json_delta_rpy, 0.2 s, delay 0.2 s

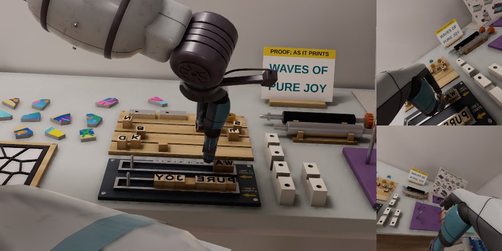R 774 -385 313, 0 0 -100, 100 0 0, 119, tips 21 -14 152, 30 130 154, 6 130 155. L 791 -28 61, 0 0 -100, -94 -34 0, 7, tips 21 -38 153, 24 -76 155, 9 -55 79. Camera 26 -273 502, 84 32 -45, 37 -93 5

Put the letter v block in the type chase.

{"right": {"position": {"x": 0.0, "y": -0.2, "z": 0.0}}, "left": {"position": {"x": -0.3, "y": -0.1, "z": -8.8}, "rotation": {"roll": 0.0, "pitch": 0.0, "yaw": 0.3}, "grip": 0.00}}
